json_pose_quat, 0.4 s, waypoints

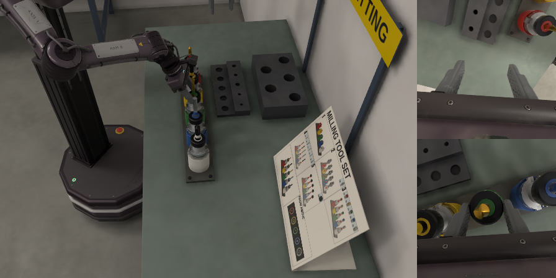R 509 48 160, 42 18 -89, 39 -92 0, 49. L 454 361 316, 0 0 -100, -66 -75 0, 65. Base. Camera 1075 -816 1174, -32 55 -78, 87 49 -1
{"right": {"position": [0.509, 0.048, 0.160], "rotation": [0.045, -0.952, -0.196, -0.231], "gripper": 0.049}, "left": {"position": [0.454, 0.361, 0.316], "rotation": [0.000, -0.937, 0.350, -0.002], "gripper": 0.065}, "base": [0.000, 0.000, 0.000]}

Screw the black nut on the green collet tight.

{"right": {"position": [0.509, 0.051, 0.161], "rotation": [-0.032, -0.962, 0.139, -0.234], "gripper": 0.038}, "left": {"position": [0.454, 0.361, 0.315]}}
